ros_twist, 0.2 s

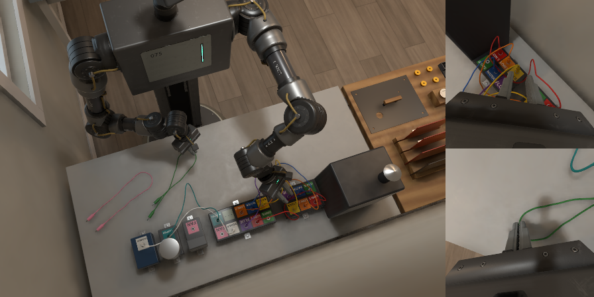R 281 -22 35, 28 18 -94, 54 -84 0, 2. L 596 248 152, 56 44 -70, 62 -79 0, 26. Base. Camera 778 -96 1489, -31 13 -94, 32 95 2

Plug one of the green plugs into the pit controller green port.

right_twist: {linear: {x: -0.071, y: 0.136, z: -0.006}, angular: {x: 0.02, y: -0.03, z: 0.42}}
right_gripper: {position: 0.004}
left_twist: {linear: {x: 0.000, y: 0.000, z: 0.000}, angular: {x: 0.00, y: 0.00, z: 0.00}}
left_gripper: {position: 0.026}
cmd_vel: {linear: {x: 0.000, y: 0.000}, angular: {z: 0.00}}
